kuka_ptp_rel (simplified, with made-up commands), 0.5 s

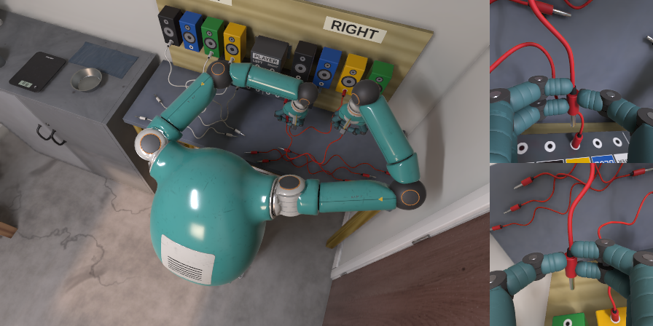R joints 91 103 -26 120 114 -110 -29, 378 -345 1111, 18 -3 -98, 20 98 1, 5, tips 0 -13 129, 12 8 130, -12 11 131. L joints 134 13 -80 74 100 -100 8, 428 -135 979, 13 21 -97, -18 97 18, 4, tips 0 13 129, 12 -7 130, -12 -9 131. Torso joints 407. Base. Camera -293 -224 1978, 43 16 -89, 36 -93 1

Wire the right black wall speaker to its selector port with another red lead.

R: PTP_REL {A1 12.09, A2 -8.18, A3 -11.83, A4 -7.88, A5 -4.27, A6 -1.60, A7 -11.74}
R: GRIP(0.0)
L: PTP_REL {A1 -0.89, A2 -1.71, A3 -1.49, A4 -7.27, A5 -3.79, A6 1.51, A7 -16.39}
L: GRIP(0.0)
L: SET_thumb({thumb_x 0.0, thumb_y 1.4, thumb_z 1.6})
L: SET_index({index_x 0.0, index_y -1.7, index_z 1.1})
L: SET_middle({middle_x 0.0, middle_y -1.0, middle_z 1.0})
SET_torso({t1 -1.5})
